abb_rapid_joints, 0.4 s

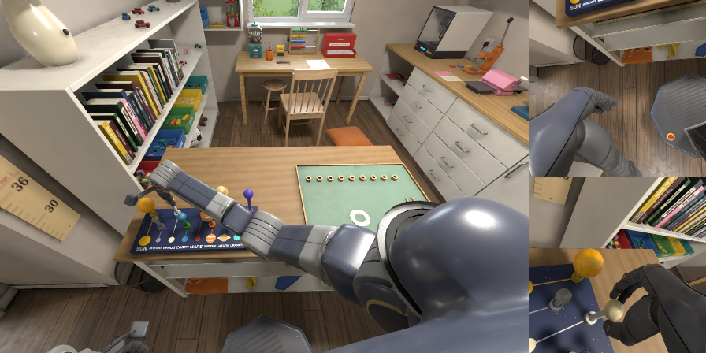R joints -23 52 -15 45 1 -60 18, 638 91 131, 0 0 -100, 95 31 0, 30, tips 15 22 125, 24 68 125, 7 67 126, -10 42 57, -22 41 53. L joints 10 -25 0 140 0 -110 0, 187 215 135, -52 -9 -85, -84 -14 53, 96, tips 15 12 123, 21 -106 124, 4 -106 125, -13 -107 122, -28 -104 102. Torso joints 648. Base. Head -26 48. Camera 104 -34 728, 60 -30 -74, -45 -90 0
T_ROB_R: MoveAbsJ [-23.0,51.8,-15.4,45.4,1.0,-60.4,18.2], vmax, fine, tool0;
T_ROB_R: g_MoveTo 30.5;
T_ROB_R: Set_thumb [15.1,22.0,124.6];
T_ROB_R: Set_index [24.1,67.7,125.4];
T_ROB_R: Set_middle [6.7,67.2,125.6];
T_ROB_R: Set_ring [-10.5,42.2,57.4];
T_ROB_R: Set_little [-22.0,40.7,52.6];
T_ROB_L: MoveAbsJ [10.1,-25.0,0.3,140.4,0.3,-110.3,-0.4], vmax, fine, tool0;
T_ROB_L: g_MoveTo 96.0;
T_ROB_L: Set_thumb [15.0,12.0,123.1];
T_ROB_L: Set_index [21.1,-105.7,124.2];
T_ROB_L: Set_middle [4.0,-106.2,125.3];
T_ROB_L: Set_ring [-12.5,-106.9,121.5];
T_ROB_L: Set_little [-28.1,-104.4,102.2];
Set_torso [648.0];
Set_base [0.0,0.0,0.0];
Set_head [-26.4,48.0];

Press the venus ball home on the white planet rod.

T_ROB_R: MoveAbsJ [-22.8,51.9,-15.3,47.0,1.1,-62.0,17.9], vmax, fine, tool0;
T_ROB_R: g_MoveTo 31.1;
T_ROB_R: Set_thumb [15.1,24.0,124.7];
T_ROB_R: Set_index [24.1,69.2,125.3];
T_ROB_R: Set_middle [6.9,69.7,125.6];
T_ROB_R: Set_ring [-10.4,40.6,64.0];
T_ROB_R: Set_little [-20.8,39.4,57.9];
T_ROB_L: MoveAbsJ [10.1,-25.1,0.3,140.4,0.3,-110.2,-0.4], vmax, fine, tool0;
Set_head [-26.4,47.9];
